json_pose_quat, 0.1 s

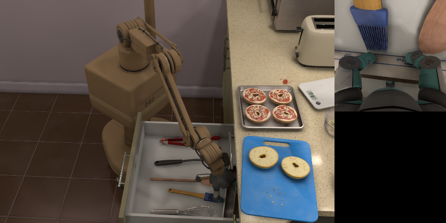R 773 -248 633, 38 9 -92, -1 100 9, 71, tips 0 -46 120, 40 23 119, -40 23 120. Camera 1292 -1218 2094, -48 56 -68, 77 63 -3
{"arm": {"position": [0.773, -0.248, 0.633], "rotation": [0.192, 0.004, 0.980, 0.045], "gripper": 0.071, "thumb": [0.000, -0.046, 0.120], "index": [0.040, 0.023, 0.119], "middle": [-0.040, 0.023, 0.120]}}

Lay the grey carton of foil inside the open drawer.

{"arm": {"position": [0.773, -0.249, 0.641], "rotation": [0.243, 0.009, 0.967, 0.082], "gripper": 0.073, "index": [0.044, 0.025, 0.120]}}
